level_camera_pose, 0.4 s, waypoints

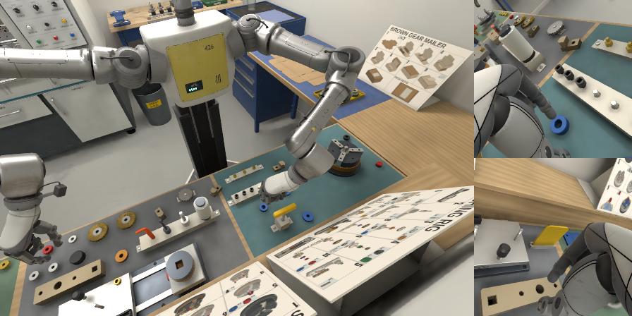R -531 563 194, 1 100 0, -28 0 -96, 10, tips 16 33 135, 17 71 136, 7 47 81, -11 43 71. L 86 677 400, 1 100 2, 99 -1 13, 26, tips 14 -21 134, 17 -80 136, 7 -47 81, -11 -43 71. Camera 732, -5 75 66, 100 6 0
R367641299501600500472500404010t500500500i500500500m500500500r500500500 L522669350501600502599499513026t500500500i500500500m500500500r500500500

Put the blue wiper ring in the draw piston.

R367641299501600500473500404012t500500499 L514675347500600500597500522027
